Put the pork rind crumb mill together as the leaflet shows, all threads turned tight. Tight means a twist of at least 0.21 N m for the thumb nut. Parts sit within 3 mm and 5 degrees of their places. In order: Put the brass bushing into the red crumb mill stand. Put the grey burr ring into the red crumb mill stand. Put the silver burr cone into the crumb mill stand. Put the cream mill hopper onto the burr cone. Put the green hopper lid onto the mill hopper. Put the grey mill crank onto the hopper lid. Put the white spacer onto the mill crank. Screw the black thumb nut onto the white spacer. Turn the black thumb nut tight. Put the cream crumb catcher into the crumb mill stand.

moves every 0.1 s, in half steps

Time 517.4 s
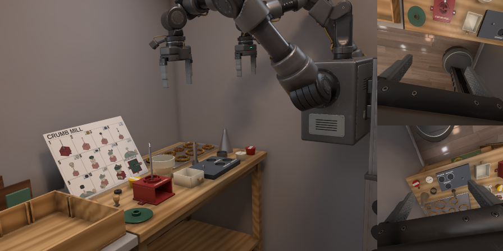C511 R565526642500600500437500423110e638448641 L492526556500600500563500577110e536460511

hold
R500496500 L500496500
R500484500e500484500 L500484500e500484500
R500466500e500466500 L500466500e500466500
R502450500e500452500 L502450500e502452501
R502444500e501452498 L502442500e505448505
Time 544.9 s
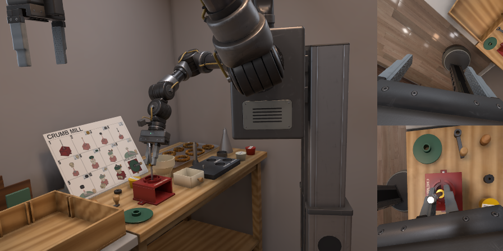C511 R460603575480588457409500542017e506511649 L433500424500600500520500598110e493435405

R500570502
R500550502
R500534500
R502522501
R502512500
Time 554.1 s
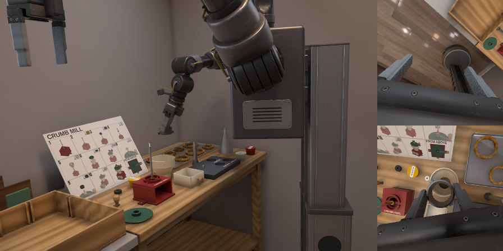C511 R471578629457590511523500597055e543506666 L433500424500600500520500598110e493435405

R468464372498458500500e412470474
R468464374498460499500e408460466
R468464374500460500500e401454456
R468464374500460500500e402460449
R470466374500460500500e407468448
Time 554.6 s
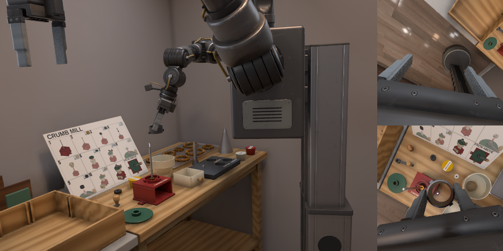C511 R463570598456590495489500599055e519497657 L433501424500600500520500598110e493435405

R471468377498460500500e414474442
R477484393498462500500e431484451
R482508416498464500500
R489526445498470500500
R494534475498480500500
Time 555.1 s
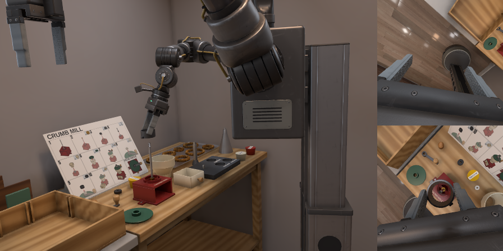C511 R458570577460590483460500592055e504495646 L432501424500600500520500598110e493435405

R499526494
R502514501500498500500
hold
hold
hold
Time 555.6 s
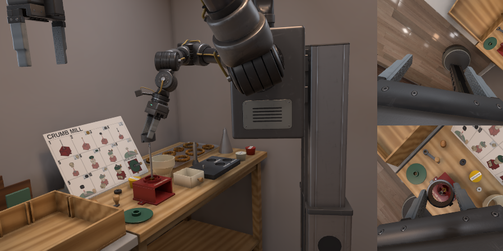C511 R459573576460590482458500591055e503499646 L433501424500600500520500598110e493435405

R501514498500498500500
R505534497
R505558497497498497500
R502576500494498493500
R500588502493500487500
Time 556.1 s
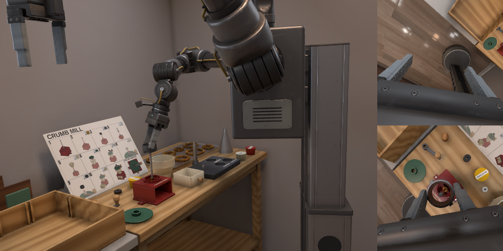C511 R459585576464591479457504590055e503507647 L433501424500600500520500598110e493435405

R500594502490500486500e510564506
R500594500489500486500e511562504
R500590500489500488500e511558502
R502574500492500492500
R500498500500500500500
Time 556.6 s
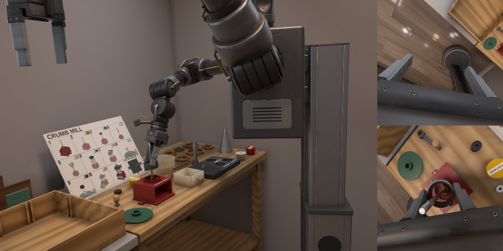C511 R459600576471592473458513590055e505519648 L433500425500600500520500598110e493435405

hold
hold
R500500500
hold
hold
R500504500503500503500
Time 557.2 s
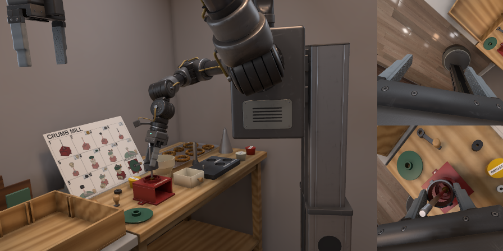C511 R459601576471592473458513590055e505519647 L433500424500600500520500598110e493435405

R502508500506500509500
R504516499511500514500
R506524499514500517500
R501516498512500516500
R502506500
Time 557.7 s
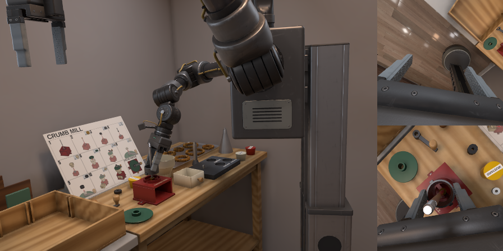C511 R459604576461590481457500590055e504523646 L432501424500600500520500598110e493435405

hold
hold
hold
R498502500510500514500
R499506502519498526500
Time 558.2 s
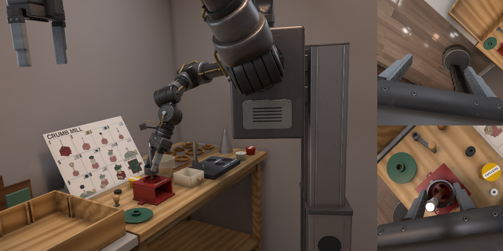C511 R459605576456588484457494590055e504523646 L433500424500600500520500598110e493435405

R500516500518498524500
R500524502511500514500
R500526500
R502520500
R503512497
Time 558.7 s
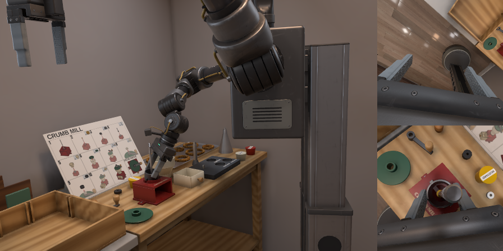C511 R459610576448585490458484589055e503530644 L433500424500600500520500598110e493435405

R505506497498500499500
R505504497494498493500
R502506500490500486500
R499504502485500481500
R499504502485500481500
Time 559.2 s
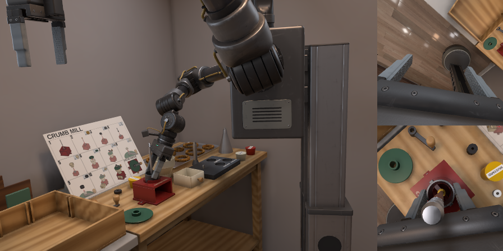C511 R459611576457589484456495590055e505529645 L432501425500600500520500598110e493435405

R499504502491500488500
R498506500497500495500
R498506500
hold
hold
R500502502500500500510
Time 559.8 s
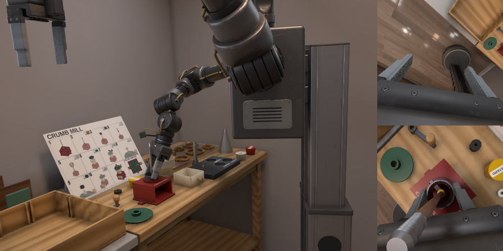C511 R459612576461590481456500590055e506529646 L433500424500600500520500598110e493435405

hold
hold
hold
hold
hold
R504490501
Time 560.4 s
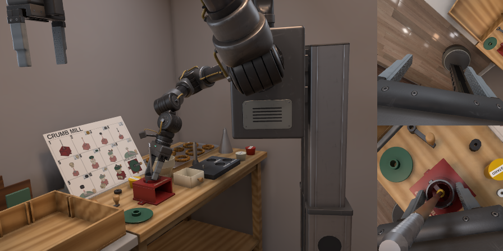C511 R459613576461590481456500590065e506529646 L433501424500600500520500598110e493435405

R509478504
R517458512
R528448522498500500477e522454525
R539446544499498502500e554456545
R547456567497498505500e592470560
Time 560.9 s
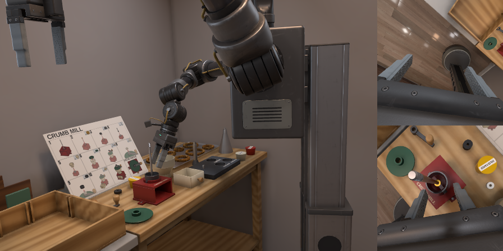C511 R465602582460589480456500590048e511522651 L432501424500600500520500598110e493435405

R554468590495496505500e632478571
R558476607496496507500
R560480615494494510500
R561482617494494510500
R560482615494494510500
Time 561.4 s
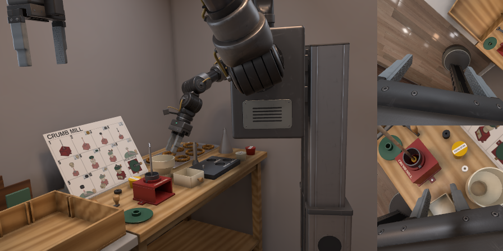C511 R479596609455585475452501588042e549517667 L433500425500600500520500598110e493435405

R558480614496496509500
R558482616496496509500
R558480616494494510500
R561482617494494510500
R560482615494494510500
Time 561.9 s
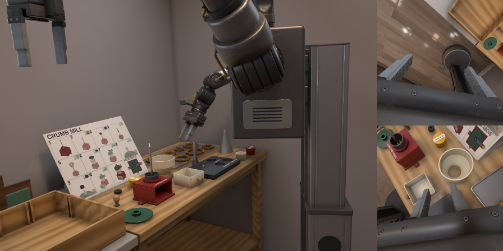C511 R492592634450581469449500586042e582510666 L433500424500600500520500598110e493435405

R558486616494496510500e573486481
R558492614494496508500e556494485
R555510610494496508500
R557530610496496507500
R554548604496496509500
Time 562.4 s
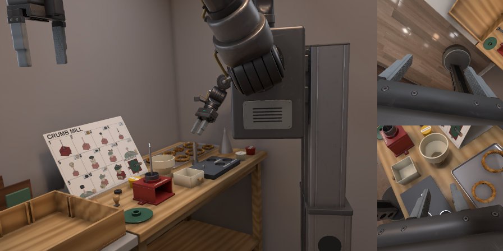C511 R507594665445575463445501583042e594507663 L433500424500600500520500598110e493435405

R552556599496494509500
R537558580496496507500
R520556557497496505500
R502546526
R491532506
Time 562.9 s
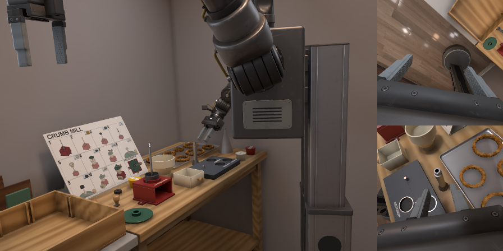C511 R513606680443571459442500581042e585511666 L433500425500600500520500598110e493435405

R491516496500502500500
hold
R500500498
hold
hold
R493508496
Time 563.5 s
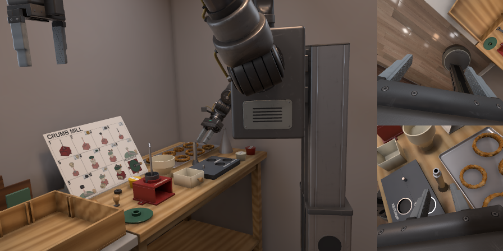C511 R512608679443571459442501582042e583512666 L433500424500600500520500598110e493435405

R485520489
R473534480500500502500
R465542475
R465542475
R470536478
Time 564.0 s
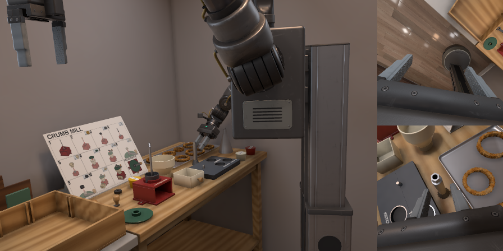C511 R506615675442570459442500582042e576516667 L433500424500600500520500598110e493435405

R480526484
R487516489
hold
hold
hold
R498500500500500500460
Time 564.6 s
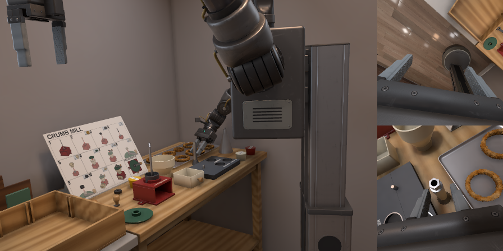C511 R503619673442571459443500582042e572518667 L433500424500600500520500598110e493435405

hold
hold
hold
hold
hold
R502498500
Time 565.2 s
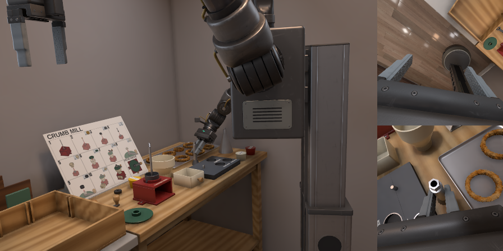C511 R503619673442571459442500582019e572518667 L433500424500600500520500598110e493435405

R502490500
R500478498500498500500
R496460493500496500500
R491446480500494500500
R483436455500488500500
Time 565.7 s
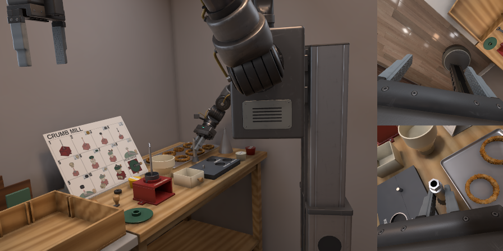C511 R502613671443571458441500581019e576515667 L433500425500600500520500598110e493435405

R472434426500480500500
R463436404498472500500
R458436393498468500500
R455438389498466500500
R455438387500466500500
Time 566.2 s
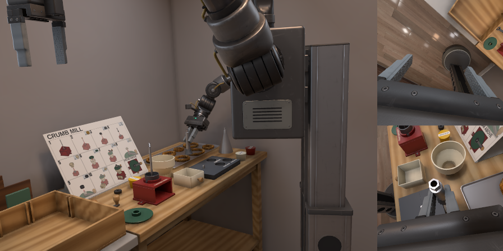C511 R494598649453571447425500566019e578512667 L433500424500600500520500598110e493435405

R455438387500466500500
R455438389500468500500
R457438389498468500500
R457438389498468500500e430492506
R458438391498468500500
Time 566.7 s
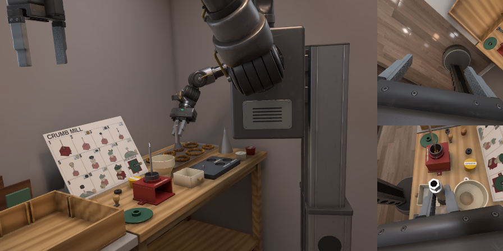C511 R484583622469571436410500543019e566512668 L433500424500600500520500598110e493435405

R456438393500468500500
R458440393500468500500
R458440393500468500500
R461440394498468500500e395476482
R462444402498470500500
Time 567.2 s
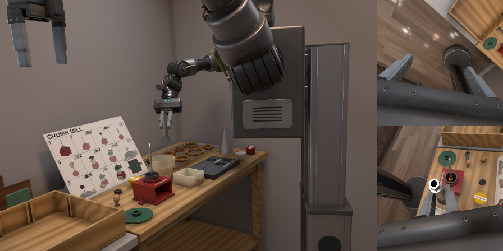C511 R475570598486571431402500520019e542508666 L433501424500600500520500598110e493435405

R472456426500478500500
R480470451500486500500
R490484476
hold
hold
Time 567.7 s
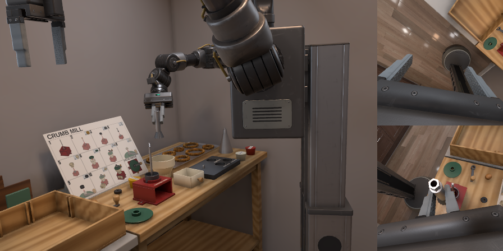C511 R469562584496571430400500506019e529505662 L433501424500600500520500598110e493435405

hold
hold
R489500486500498500500
R475500473498498500500
R462498462
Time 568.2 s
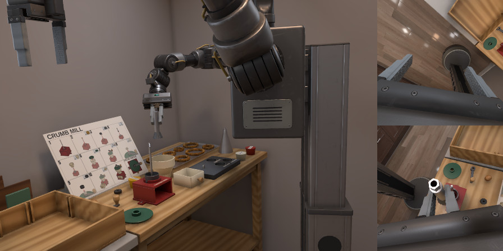C511 R467562582496570429400500505019e526505661 L433500424500600500520500598110e493435405

R460500460
R467504467
R480508478
R491508488
R499508496
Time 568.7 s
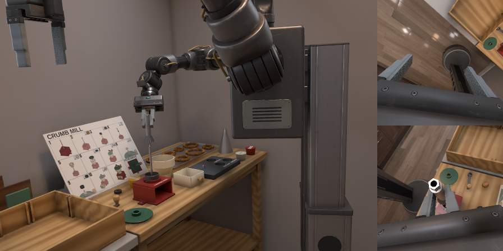C511 R460564575496570429400500505019e518506657 L432501424500600500520500598110e493435405

R502506501
R503504503
R500502502
R498500500
R498500499
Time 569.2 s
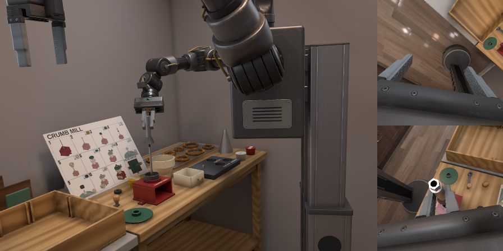C511 R460565575496570429400500505019e518507657 L433501424500600500520500598110e493435405

R500500498
R501508498
R502516500
R502540501
R500562502
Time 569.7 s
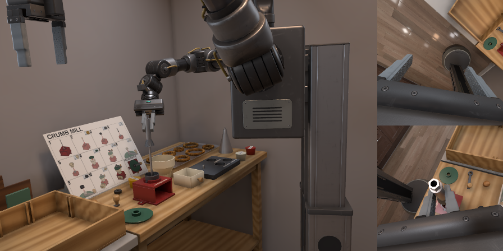C511 R460568575496570429400500505019e518509657 L433500424500600500520500598110e493435405

R502578500
R500580500e492536494
R500580500e490534492
R500580500e489536490
R502568500e492532492
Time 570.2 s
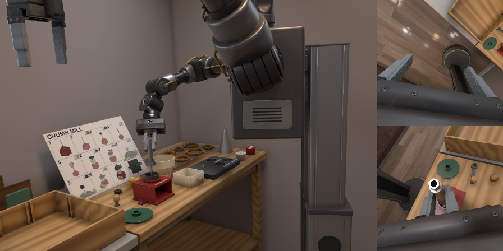C511 R460588575496570429400500505019e515518655 L433500424500600500520500598110e493435405

R502554500
R500538502
R500528500
R500520500
R502516500
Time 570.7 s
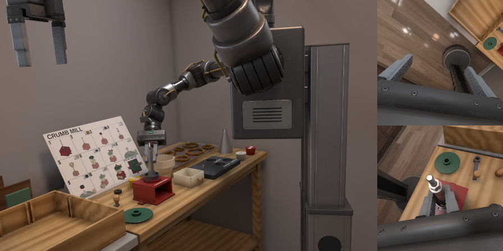C511 R460598575496570429400500505019e514523653 L433500424500600500520500598110e493435405

R502510500
hold
R500500500
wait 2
R500500500500500500510
hold
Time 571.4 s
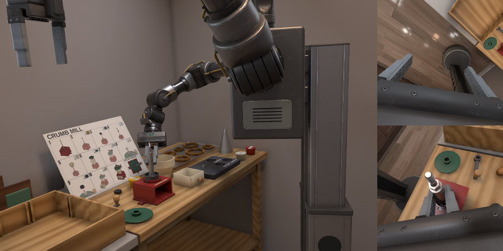C511 R460599575496570429400500505022e514523653 L433501424500600500520500598110e493435405

hold
hold
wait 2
R501494506
R502486516
R501472531
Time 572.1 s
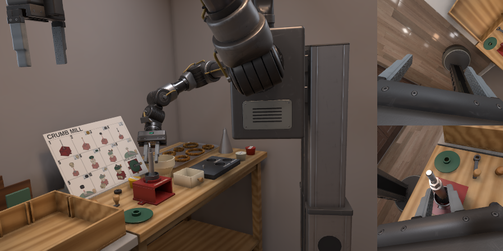C511 R461598577496570429400500505029e515523654 L433501424500600500520500598110e493435405

R500464545502500500496
R499468566512502499500
R496480585524504498500
R490498607538504495500
R486512623548506493500
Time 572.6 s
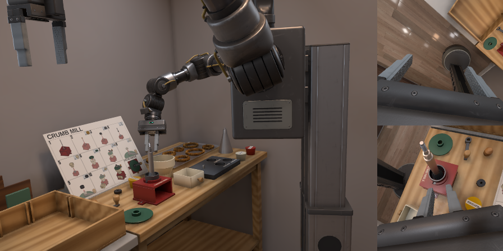C511 R459593597496582443400500508025e519514657 L433500424500600500520500598110e493435405

R482518632553508491500
R480520634558508492500
R483520636558508492500e464458478
R484520631556506493500e461468476
R486524614550506492500
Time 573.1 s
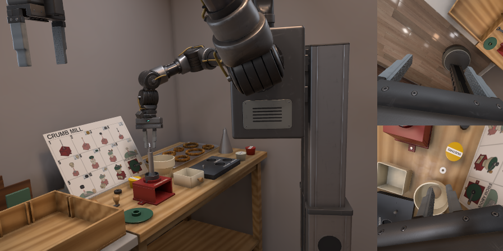C511 R455598629498599484401501515025e512505653 L433500424500600500520500598110e493435405

R488532589540504495500
R493534555526504498500
R496530528514502499500
R500518508
hold
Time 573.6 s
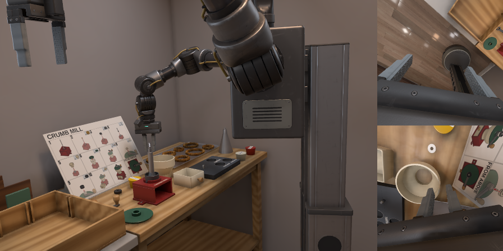C511 R453604639500600500401500517025e507507649 L433501424500600500520500598110e493435405

hold
hold
hold
R500518498
R501536494
R501556494
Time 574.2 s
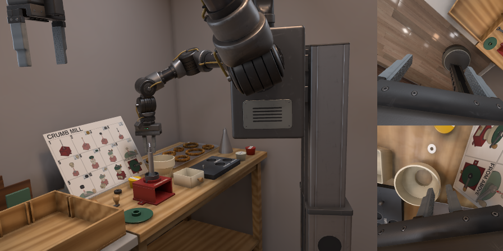C511 R454607638500600500401500517025e506509649 L433500424500600500520500598110e493435405

R499562494
R500552498
R500534498
R500514500
hold
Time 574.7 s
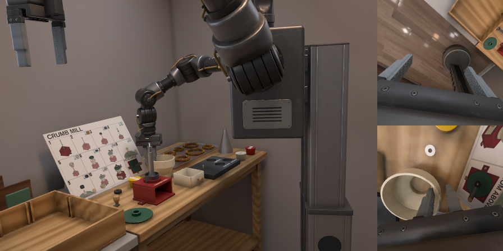C511 R453618637500600500401500517025e504515647 L433501424500600500520500598110e493435405

hold
hold
hold
R500500500500500500475
hold
hold
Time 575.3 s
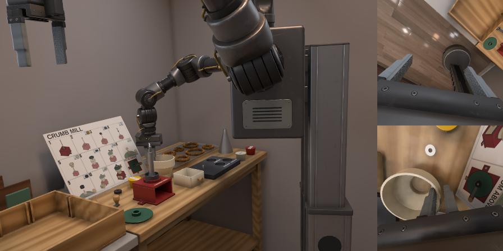C511 R453618638500600500401500517009e504515647 L433501424500600500520500598110e493435405

hold
hold
hold
R500494500
R500486500
R499468496
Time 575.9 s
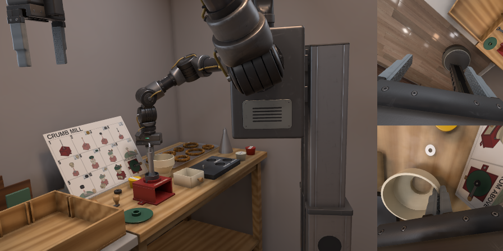C511 R453616638500600500401500517003e504514647 L433501424500600500520500598110e493435405

R500448490
R496428476
R494412456
R490404439
R488398425
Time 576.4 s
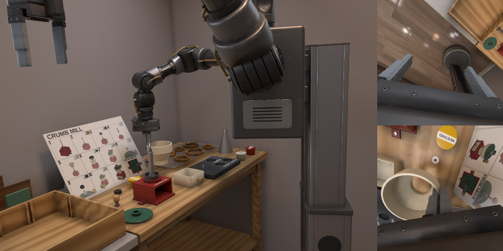C511 R452597628499600500401499517003e505504648 L433500424500600500520500598110e493435405

R487398419e475426471
R486396417e473414463
R487396419e475404457
R489396418e476412452
R488396416e478406443
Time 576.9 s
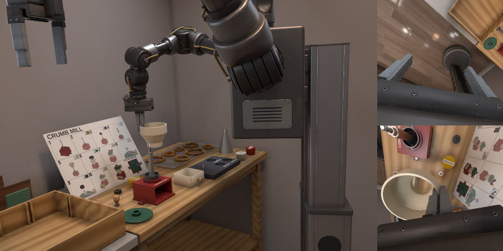C511 R449571608500600500401500517003e499484639 L433501424500600500520500598110e493435405

R489398418e482416443
R486410417e483422438
R487430411e478436433
R487468409e468462434
R486506407
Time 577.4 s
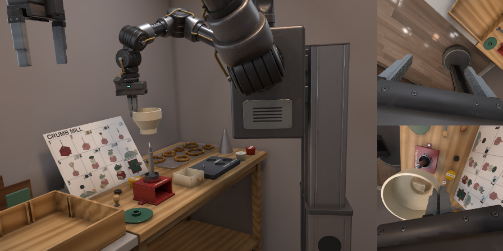C511 R446555587500600500401500517003e494467624 L433500424500600500520500598110e493435405

R488528423
R492530448
R496518474
R500508490
hold
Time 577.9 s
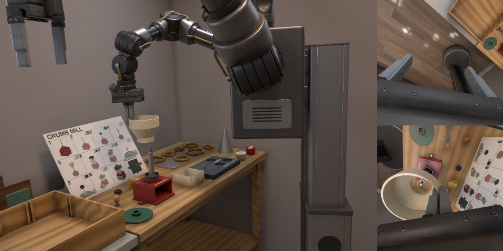C511 R445560577500600500401500517003e488470617 L433501424500600500520500598110e493435405

hold
hold
R508514506
R517530510500500498500
R517552512499500496500
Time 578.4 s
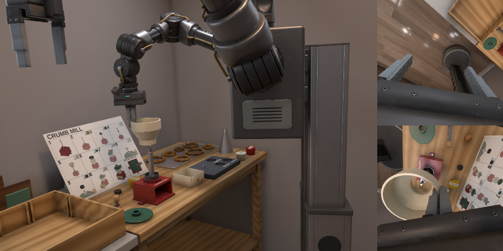C511 R447564578501600500401501517003e488472618 L433501424500600500520500598110e493435405

R508566508499500494500
R501580504499500494500
R496586501499500494500
R494588499499500494500
R494584501499500494500
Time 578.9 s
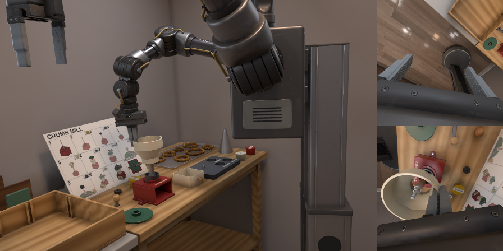C511 R446584579506600499402506517003e483485618 L432501424500600500520500598110e493435405

R498566500499500496500
R500546502
R500528500
R502522500
R501516498
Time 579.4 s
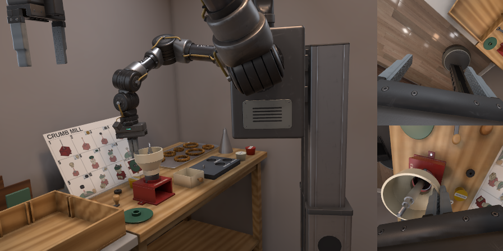C511 R446594579507600498402507517003e480493617 L433500424500600500520500598110e493435405

R504510499
R504504499500500502500
R506500501501500504500e502492501
R508498498502500508500
R508498498502500510500
